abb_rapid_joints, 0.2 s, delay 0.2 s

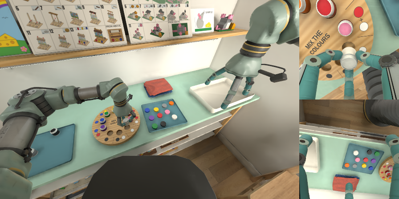R joints 111 57 -82 108 -125 141 91, 423 -307 1114, 0 0 -100, 0 100 0, 142, tips 0 -82 147, 71 41 147, -71 41 147. L joints 81 34 -88 110 -133 109 -41, 458 133 873, 0 0 -100, 14 -99 0, 28, tips 0 22 146, 19 -11 146, -18 -10 146. Torso joints 342. Base. Camera 108 -2 1380, 72 -1 -69, -1 -100 0
T_ROB_R: MoveAbsJ [110.5,56.5,-81.9,108.5,-125.4,141.4,91.2], vmax, fine, tool0;
T_ROB_R: g_MoveTo 142.1;
T_ROB_R: Set_thumb [0.0,-81.8,146.7];
T_ROB_R: Set_index [70.7,40.8,146.7];
T_ROB_R: Set_middle [-70.7,40.8,146.7];
T_ROB_L: MoveAbsJ [81.3,33.9,-88.3,109.6,-132.8,108.6,-41.1], vmax, fine, tool0;
T_ROB_L: g_MoveTo 27.6;
T_ROB_L: Set_thumb [0.0,22.3,146.0];
T_ROB_L: Set_index [19.4,-11.4,146.2];
T_ROB_L: Set_middle [-17.9,-10.2,146.2];
Set_torso [341.6];
Set_base [0.0,0.0,0.0];

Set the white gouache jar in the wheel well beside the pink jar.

T_ROB_L: MoveAbsJ [80.0,34.2,-88.8,109.6,-133.6,107.5,-40.8], vmax, fine, tool0;
T_ROB_L: g_MoveTo 12.9;
T_ROB_L: Set_thumb [0.0,7.5,139.0];
T_ROB_L: Set_index [-0.5,-0.4,135.7];
T_ROB_L: Set_middle [1.6,1.7,134.8];
Set_base [0.2,0.0,0.0];
